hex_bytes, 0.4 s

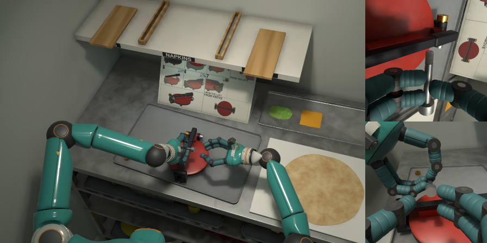R -4 1205 816, -89 27 36, 38 0 93, 23, tips 0 -20 146, 12 20 146, -12 20 147. L -79 1236 854, 38 71 59, 19 -69 70, 2, tips 0 11 130, 12 -8 130, -12 -8 131. Base. Camera 1374, -6 78 62, 100 7 0

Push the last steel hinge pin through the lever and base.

7BC8238FE800800800D818007EC80180080080080080680E800800800800800800FFF800800800800800800800800800800800800
